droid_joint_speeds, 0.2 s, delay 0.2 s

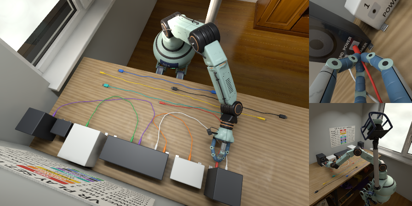R joints -43 45 79 69 -46 129, 644 412 823, 93 0 -38, -38 1 -93, 0, tips 0 -6 147, 7 4 148, -8 5 148. Torso joints 97. Base. Camera 794 190 1649, -38 -18 -91, -31 95 -6

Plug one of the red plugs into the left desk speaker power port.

[0.01, 0.02, -0.12, 0.17, 0.02, -0.21, 1.00, 0.000, 0.000, 0.000, 0.000, 0.000, 0.000, 0.000, 0.000, 0.000, 0.000, 0.000, 0.000, 0.00]
